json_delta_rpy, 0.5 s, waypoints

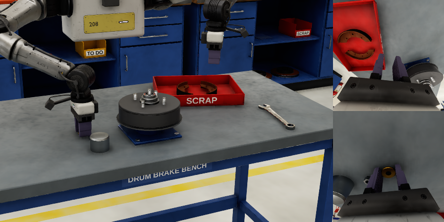R 531 -242 13, 0 0 -100, -100 0 0, 33. L 492 248 188, 0 0 -100, 84 -54 0, 25. Base. Camera 2049 -641 682, -85 39 -36, 41 91 1

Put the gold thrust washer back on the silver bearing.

{"right": {"position": {"x": 2.0, "y": 5.7, "z": 32.3}, "grip": 0.00}, "left": {"position": {"x": 0.0, "y": 0.0, "z": 0.1}}, "base": {"forward": 0.1, "left": 0.0, "turn_left": 0.0}}
